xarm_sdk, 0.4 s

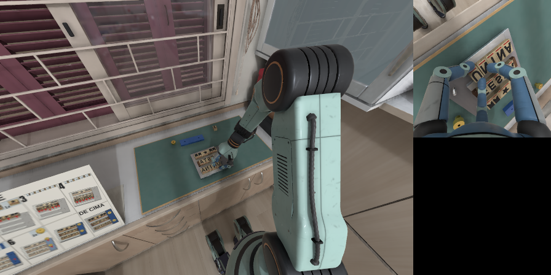R 368 -21 51, 2 47 -88, 86 44 25, 29, tips 0 -24 147, 16 9 145, -21 12 147. Base. Camera 49 179 685, 60 -26 -75, -40 -92 0
arm.set_servo_cartesian([367.8, -21.1, 50.8, 164.4, -23.3, 123.3])
arm.set_gripper_position(171)
arm.move_thumb(0.0, -24.4, 147.0)
arm.move_index(15.9, 9.3, 145.3)
arm.move_middle(-21.0, 11.6, 146.5)
base.move(0.0, 0.0, 0.0)

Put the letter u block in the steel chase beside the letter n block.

arm.set_servo_cartesian([367.9, -16.7, 49.8, 164.3, -23.3, 123.4])
arm.set_gripper_position(155)
arm.move_thumb(0.0, -22.9, 146.5)
arm.move_index(15.8, 9.3, 145.3)
arm.move_middle(-21.0, 10.5, 146.0)
base.move(0.1, 0.0, 0.0)
